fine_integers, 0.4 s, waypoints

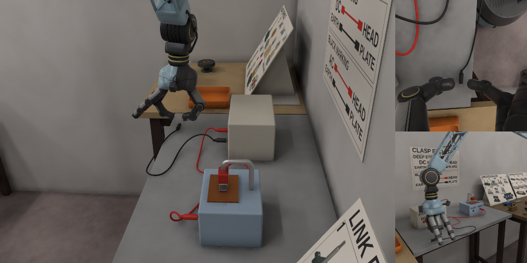R 595 411 40, -7 1 -100, -94 34 7, 24, tips 0 -25 158, 30 125 157, 0 22 160, -30 125 157. Camera 502 -650 547, 13 88 -46, 99 -17 -5
59550,41114,3983,17768,-25245,-827,2362,0,-2452,15787,3034,12503,15651,0,2240,16037,-3034,12481,15690

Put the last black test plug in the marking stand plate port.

59455,41228,-21,17763,-25268,-815,2340,0,-2532,15926,3034,12497,15658,0,2231,16045,-3034,12519,15652
